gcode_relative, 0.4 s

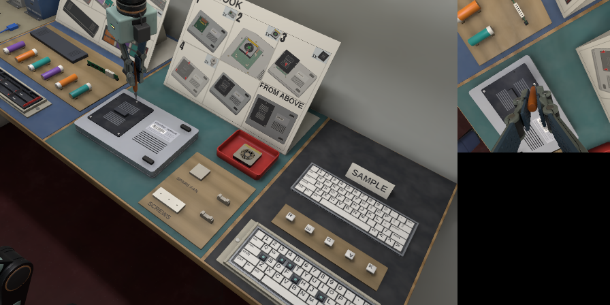R 576 39 116, -1 5 -100, 97 -24 -2, 11. Base. Camera 21 -596 739, 59 35 -73, 59 -80 9

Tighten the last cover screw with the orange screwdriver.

G91 G1 X2.3 Y0.7 Z-0.3 A0.3 B-0.1 C51.3 S6.0
